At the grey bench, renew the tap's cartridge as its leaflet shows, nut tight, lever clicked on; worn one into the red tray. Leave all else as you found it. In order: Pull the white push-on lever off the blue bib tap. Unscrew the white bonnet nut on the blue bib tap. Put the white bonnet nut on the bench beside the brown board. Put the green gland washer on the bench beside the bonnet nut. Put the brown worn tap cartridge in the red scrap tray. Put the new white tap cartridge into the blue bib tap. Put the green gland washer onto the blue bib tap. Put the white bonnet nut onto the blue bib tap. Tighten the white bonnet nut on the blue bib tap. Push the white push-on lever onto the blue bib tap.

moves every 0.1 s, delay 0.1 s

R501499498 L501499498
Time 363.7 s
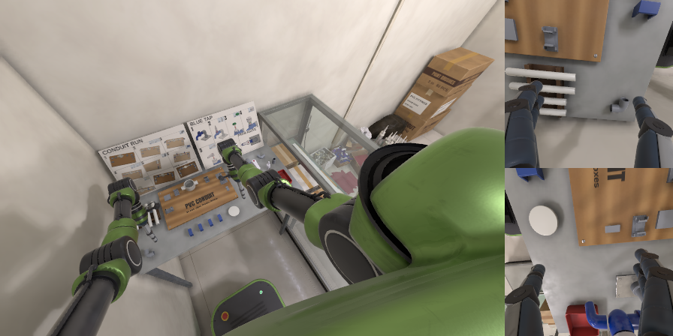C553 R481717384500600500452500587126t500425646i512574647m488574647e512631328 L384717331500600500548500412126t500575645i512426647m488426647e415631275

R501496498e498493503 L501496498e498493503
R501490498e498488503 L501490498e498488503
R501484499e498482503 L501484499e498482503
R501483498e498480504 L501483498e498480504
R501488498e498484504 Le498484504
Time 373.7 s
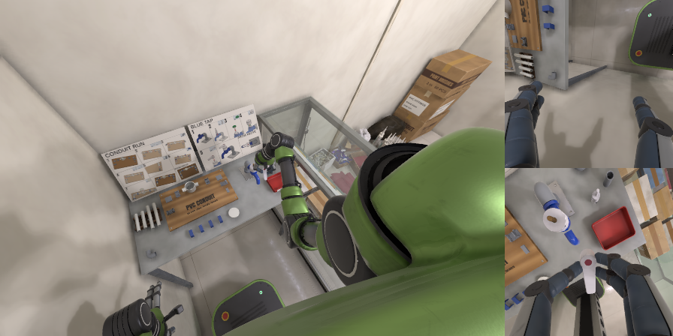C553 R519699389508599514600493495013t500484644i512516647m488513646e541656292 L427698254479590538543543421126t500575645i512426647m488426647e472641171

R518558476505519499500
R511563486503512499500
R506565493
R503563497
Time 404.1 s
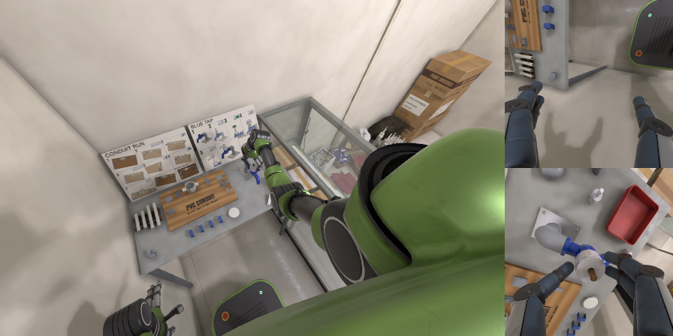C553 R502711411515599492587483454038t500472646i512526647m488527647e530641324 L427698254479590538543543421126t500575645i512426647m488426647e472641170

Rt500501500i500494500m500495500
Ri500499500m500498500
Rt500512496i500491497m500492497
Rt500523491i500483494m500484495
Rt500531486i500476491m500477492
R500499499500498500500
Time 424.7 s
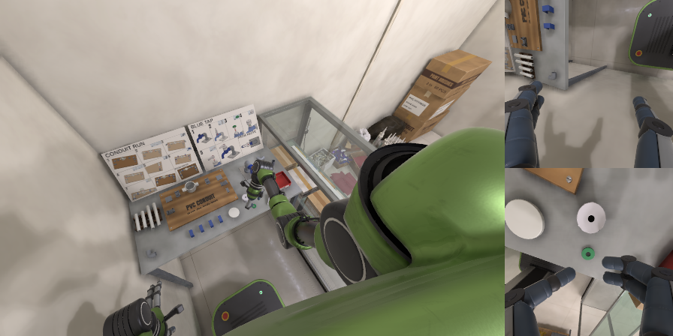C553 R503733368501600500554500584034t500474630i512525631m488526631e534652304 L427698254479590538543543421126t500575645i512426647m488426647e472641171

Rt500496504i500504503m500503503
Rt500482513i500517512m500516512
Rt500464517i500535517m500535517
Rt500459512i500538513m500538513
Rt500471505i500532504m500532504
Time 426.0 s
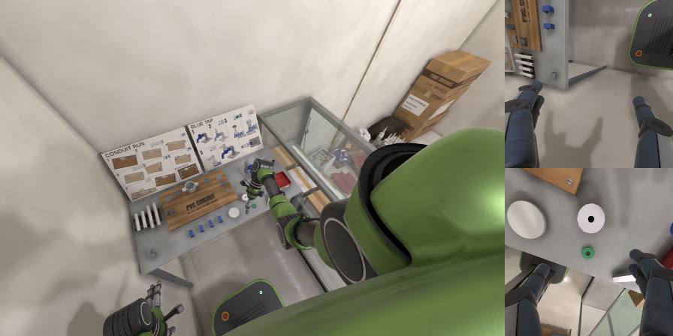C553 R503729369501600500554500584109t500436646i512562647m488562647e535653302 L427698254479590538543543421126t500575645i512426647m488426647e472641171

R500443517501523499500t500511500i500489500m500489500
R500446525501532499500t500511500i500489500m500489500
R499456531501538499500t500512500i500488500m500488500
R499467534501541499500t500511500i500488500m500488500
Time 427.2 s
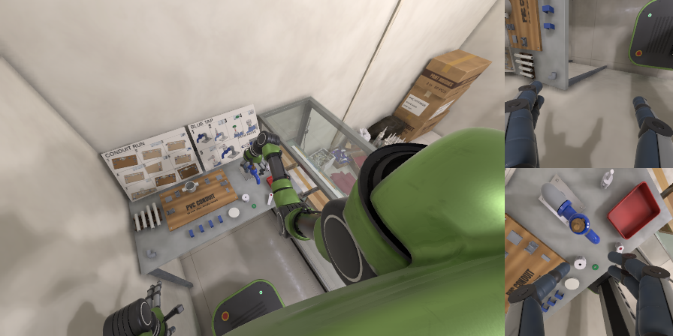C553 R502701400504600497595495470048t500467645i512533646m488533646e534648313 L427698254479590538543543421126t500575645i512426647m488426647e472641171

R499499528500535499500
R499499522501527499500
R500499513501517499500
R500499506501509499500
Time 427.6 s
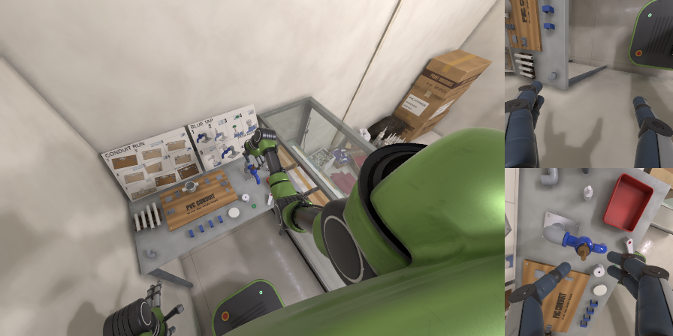C553 R502701410504600495575493434053t500464645i512534646m488534646e532646317 L427698253479590538543543421126t500575645i512426647m488426647e472641170

R500499502501504500500
hold
hold
hold
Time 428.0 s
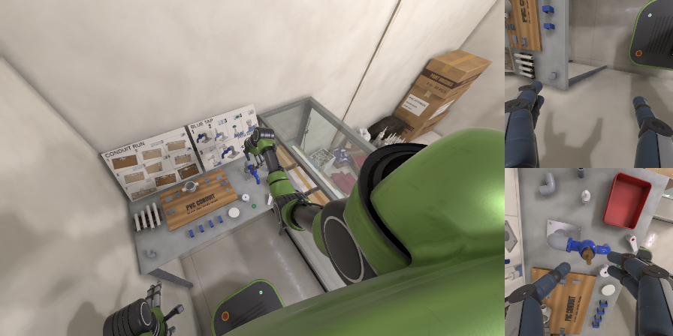C553 R502701411504600495571494430053t500464645i512534646m488534646e532646317 L427698254479590538543543421126t500575645i512426647m488426647e472641170

R500507499t500505500i500495500m500495500
R500515498
R500521498
R500520499t500505500i500495500m500495500
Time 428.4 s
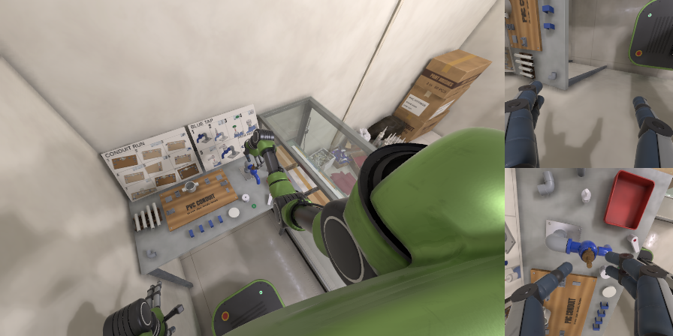C553 R502706411504600495571494430044t500469645i512530646m488530646e532646317 L427698254479590538543543421126t500575645i512426647m488426647e472641170

R500518499t500505500i500495500m500495500
R500515499
R500510498t500505500i500495500m500495500
R500504499501499500500t500504500i500495500m500495500
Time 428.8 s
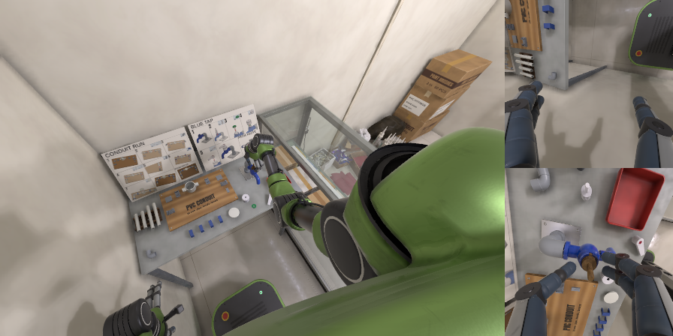C553 R502711411504600495571494430035t500474645i512525646m488525646e532645318 L427698254479590538543543421126t500575645i512426647m488426647e472641170

Rt500504500
Rt500504500i500496500m500495500
Rt500504500i500496500m500496500
Rt500504500i500496500m500496500
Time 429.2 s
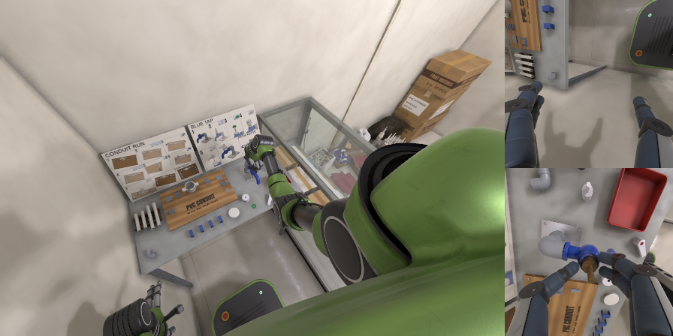C553 R502711411504600496572494431025t500478645i512521646m488520646e532645317 L427698254479590538543543421126t500575645i512426647m488426647e472641170

Rt500502500i500496500m500496500
Rt500499500i500496500m500496500
Rt500501500i500499500m500499500
Rt500506498i500497499m500497499
Rt500507498
Rt500507498i500497499m500497499
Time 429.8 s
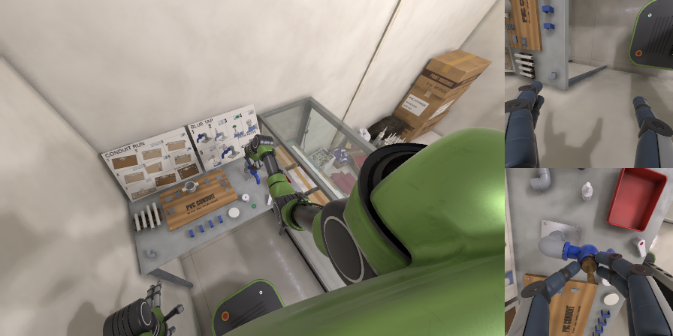C553 R502711411504600496572494431018t500482644i512517646m488517646e532645318 L427698254479590538543543421126t500575645i512426647m488426647e472641170

Ri500497499m500497499
hold
R501496498t500504499i500496499m500496499
R501491498
R501482499t500505499i500495499m500495499
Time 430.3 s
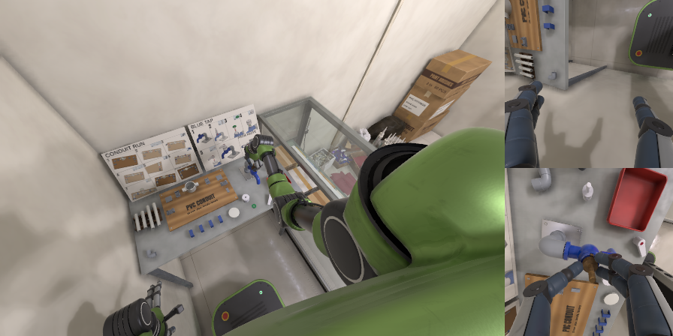C553 R502711411504600496572494431015t500484644i512516646m488516646e532646317 L427698254479590538543543421126t500575645i512426647m488426647e472641170

R500474499t500507498i500495499
R500470499i500495498m500495498
R500472499t500508497i500493498m500494498
R500480499t500509497i500492498m500493498
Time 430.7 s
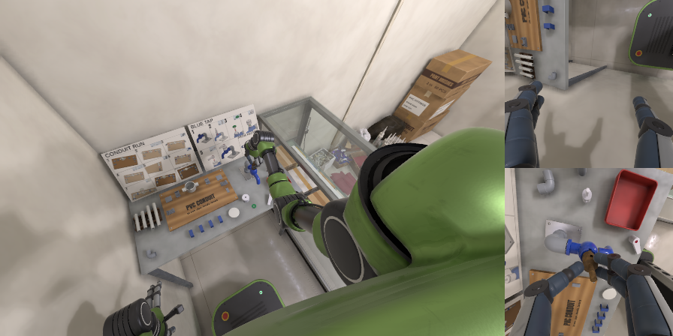C553 R502702411504600496572494431013t500485644i512515646m488515646e532646317 L427698254479590538543543421126t500575645i512426647m488426647e472641170

Ri500492497m500492497
Rt500510496i500491497
Rt500511496i500490496m500491497
Rt500512495m500490497
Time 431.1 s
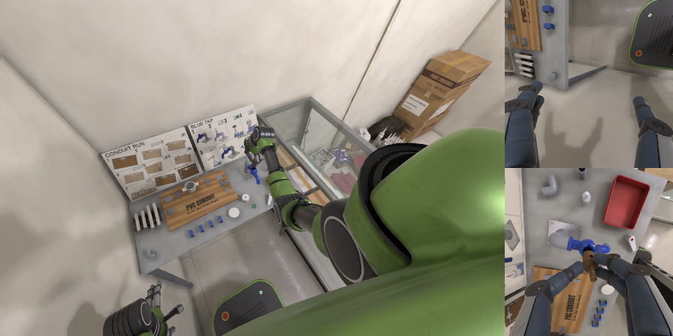C553 R502699411504600496572494431012t500485644i512515646m488514646e532646317 L427698254479590538543543421126t500575645i512426647m488426647e472641170

R502498499
R509493498
R519489497500500499500
R540491494
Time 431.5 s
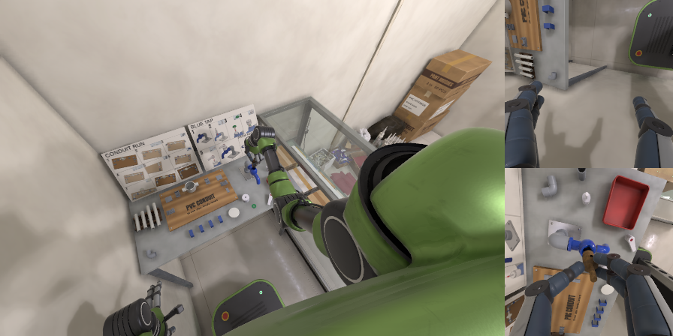C553 R505697411504600496572494431012t500485644i512515646m488514646e533646317 L427698254479590538543543421126t500575645i512426647m488426647e472641170

R559499492499500498500
R570513491
R569525492499500498500
R556542492
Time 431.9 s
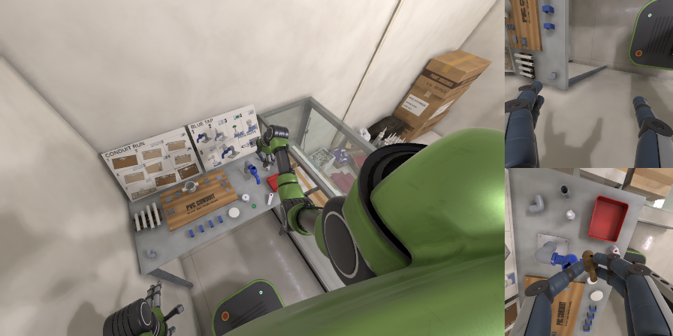C553 R523699409506600495572493431012t500485644i512515646m488514646e541649313 L427698254479590538543543421126t500575645i512426647m488426647e472641170

R541554494499500498500
R524564496
R512564498t500514494i500488495m500489495
R505555498t500516493i500486495m500487495
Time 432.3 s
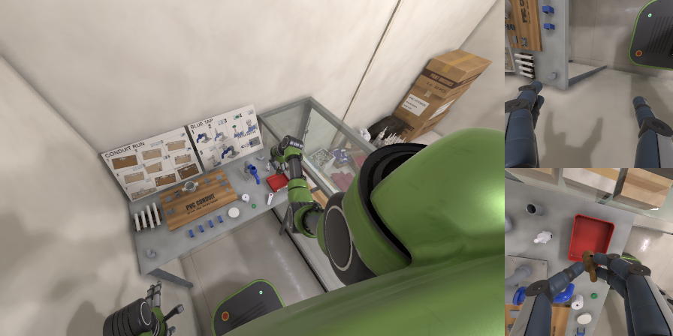C553 R537721407508599494572490431012t500486644i512515646m488514646e544648314 L427698254479590538543543421126t500575645i512426647m488426647e472641171

R501542498t500518492i500485494m500485494
R500528498m500486494
R500518499i500485494
R500509499
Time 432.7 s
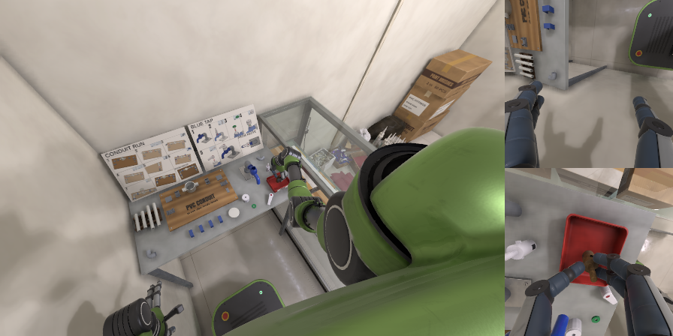C553 R538733407508599494572490431011t500486644i512515646m488514646e544646317 L427698254479590538543543421126t500575645i512426647m488426647e472641170

Rt500515493i500487495m500488495
Rt500512495i500489496m500490496
Rt500514494i500487495m500488496
Rt500516493i500485494m500487495
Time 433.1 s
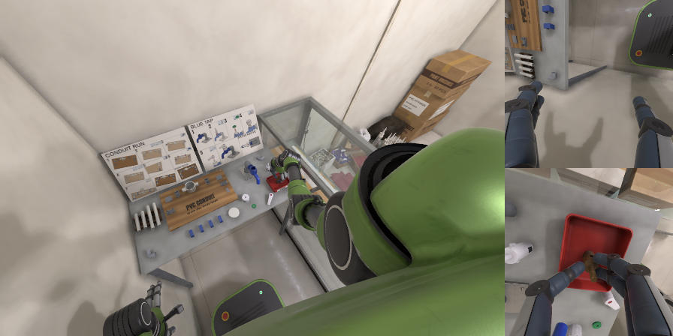C553 R538734407508600494572490431011t500486644i512515646m488514646e544646318 L427698254479590538543543421126t500575645i512426647m488426647e472641171

Rt500513495i500488496m500489496
Rt500504499i500496499m500496499
Rt500499500i500501500m500501500
Rt500498500i500502500m500502500
Rt500497500i500503500m500503500
Rt500496500i500504500m500504500
Rt500486501i500514500m500515500
